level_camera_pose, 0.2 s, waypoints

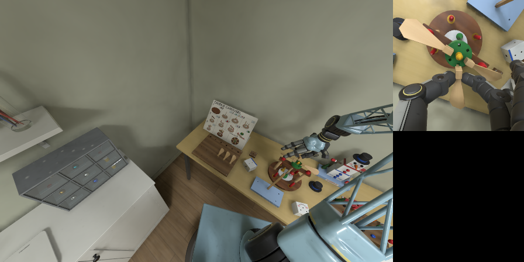R 667 721 453, -9 100 3, -98 -9 20, 7, tips 0 -16 175, 30 98 175, 0 14 178, -30 98 175. Base. Camera 1758, 0 73 68, 100 0 0
R667680363491600503402491520007t500500500i500500500m500500500r500500500 B500500500

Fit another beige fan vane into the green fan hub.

R666681363491600504402491519000t500507497m500489496
